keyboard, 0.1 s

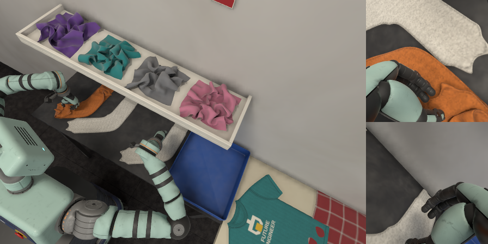R -11 874 337, 3 100 8, 46 -8 88, 43, tips 13 12 104, 18 67 105, 3 68 105. L -489 927 526, -56 83 -3, -82 -57 -6, 21, tips 13 -22 105, 18 -56 105, 4 -56 105. Base. Camera 1776, 10 89 45, 99 -12 0

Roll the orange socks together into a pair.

L> d1 r5 w1 l3 z6 thumb 0 2 0 index 0 -2 0 middle 0 -2 0
